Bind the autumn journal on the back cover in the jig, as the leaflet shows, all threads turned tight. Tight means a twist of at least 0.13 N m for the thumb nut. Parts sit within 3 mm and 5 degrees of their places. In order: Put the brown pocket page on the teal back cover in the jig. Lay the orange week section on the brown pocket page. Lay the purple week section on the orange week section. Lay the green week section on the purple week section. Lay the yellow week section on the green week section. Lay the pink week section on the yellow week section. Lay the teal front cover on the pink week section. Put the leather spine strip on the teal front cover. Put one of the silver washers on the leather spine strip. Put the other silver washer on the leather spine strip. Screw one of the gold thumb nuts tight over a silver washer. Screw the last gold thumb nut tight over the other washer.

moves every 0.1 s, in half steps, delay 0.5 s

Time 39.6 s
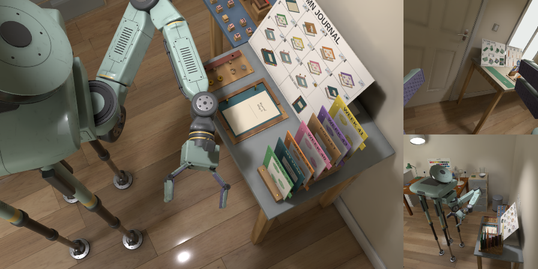C568 R486768315491503400405470508120e453762458

R505502506
R523506521501496496500
R553512547503490488500
R580522582509484484500
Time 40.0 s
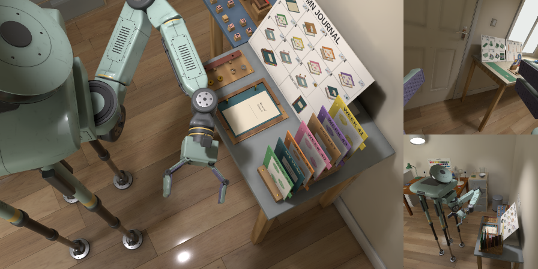C568 R486769317490505401404474508120e452762459

R597534616514480481500
R603550653520476481500
R599568689528472481500e401504519
R578582717536470485500e394504513
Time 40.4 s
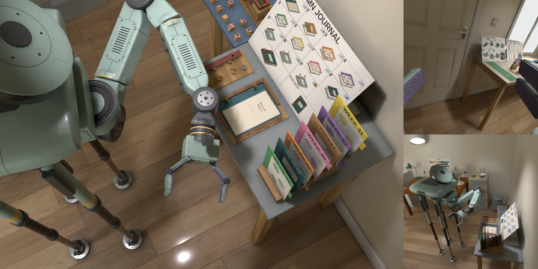C568 R489770320492506400403476506120e449763460

R556594742540468493500e388502507
R522596744541468502500e392498498
R491594731540472507500
R470584702535476510500
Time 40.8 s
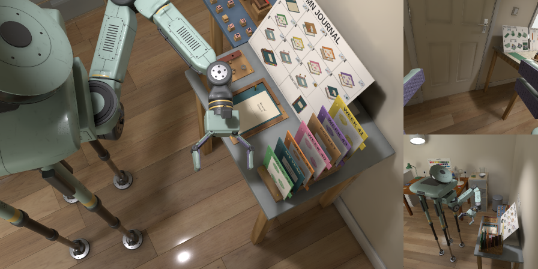C568 R509778347509516402401490490120e432763465

R460568663528480512500
R464546608520486510500
R480524555510494507500
R496508515505498504500
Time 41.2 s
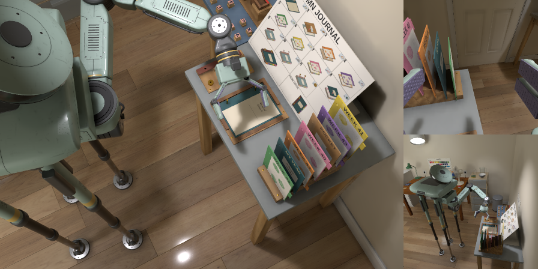C568 R519797396530541414406500467120e409764465

hold
hold
hold
R522494483493500496460
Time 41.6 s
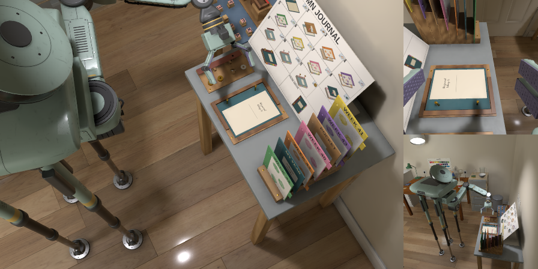C568 R512810426537556426411500455120e399764463

R546490465484500491460
R571486450478500489460
R584482439472500488460
R591478433471500485460
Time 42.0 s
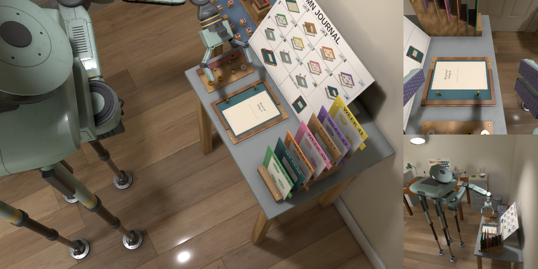C568 R511810426537557427411500455120e400763463

R593480431470498483460
R590480435472498483460e576570510
R592480433470498483460e587570502
R592478433469498485460
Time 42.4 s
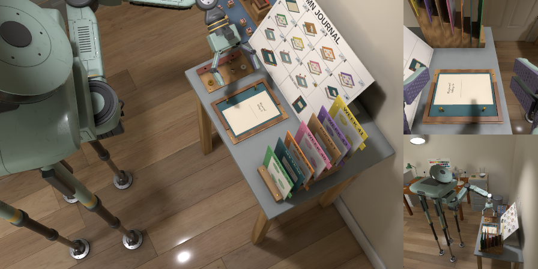C568 R522808419540546421411500455101e410772467

R586480440471498485460
R571482448477498487467
R555488462482496491500
R529492479
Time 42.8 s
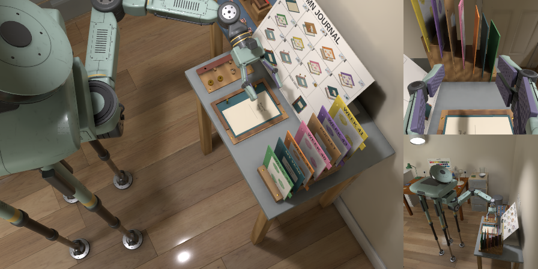C568 R541804404543524413411500455065e428787470

R508498494497498497500
R500500500
hold
R503502497
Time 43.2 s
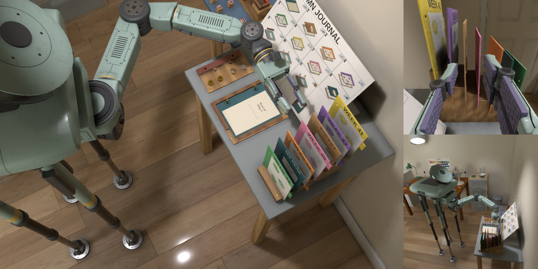C568 R558800392545504411411500455028e443800467

R510512480
R519524462498500499500
R522524452
R523516459
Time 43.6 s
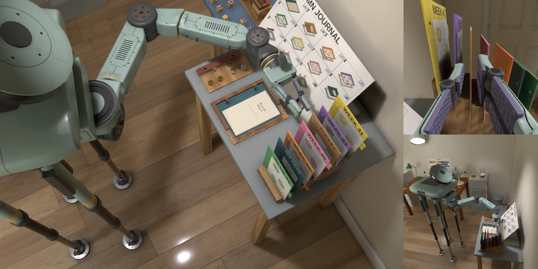C568 R560799391546500411411500454018e444802466

R512506474
R505502491
hold
R500498500500500500482
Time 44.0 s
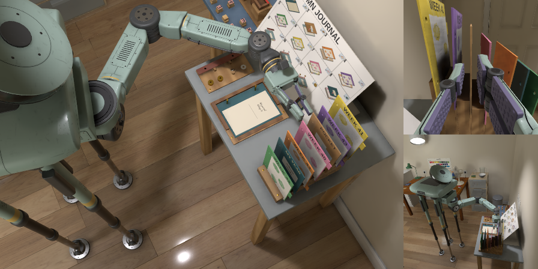C568 R563803385546499411411500454018e448805464

hold
R500500500
hold
hold
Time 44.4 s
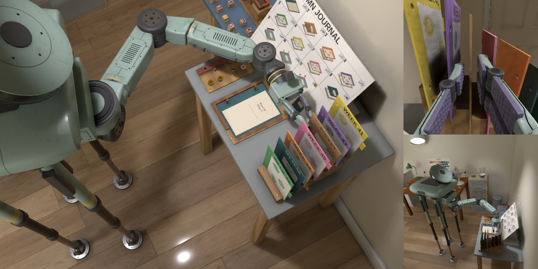C568 R565804381546499411411500454018e451806463

hold
hold
hold
hold
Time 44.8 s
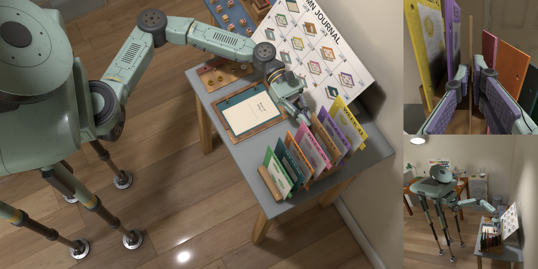C568 R565804381546499411411500454002e451806463

hold
R492480512
R483460530e478468512
R467460561e455470518
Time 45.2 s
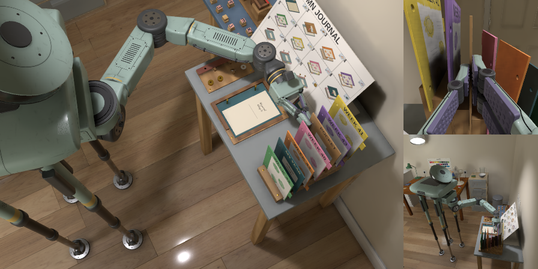C568 R565804381546499411411500454002e451806463

R454478587e441488518
R446494605e430500517
R446500607e432502513
R442510606495500509500e430498511
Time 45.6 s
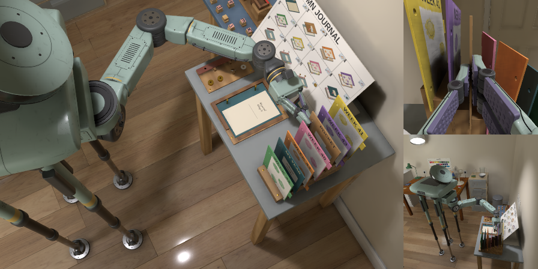C568 R563800383546499411411500454002e449803465

R443520596491498522500e435490508
R448542572483496543500e438476507
R455558545476494562500
R461568532473492571500
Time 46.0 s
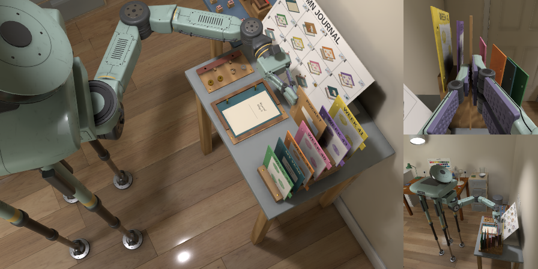C568 R553797404547500411411500453002e434801468

R462568531474492574500
R460568530474492574500e477448500
R460568530474492574500e486442498
R460570530474490574500
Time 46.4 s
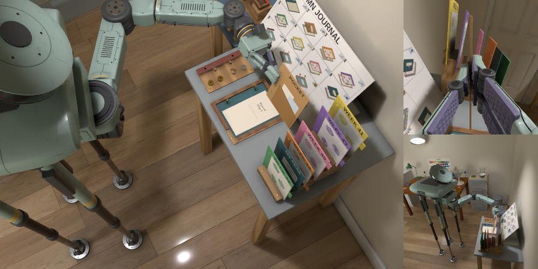C568 R542805419549503413417470452002e422797470

R463572527475490572500
R467572521476492566500
R472576517478494560500
R479566508482496547500e527488500
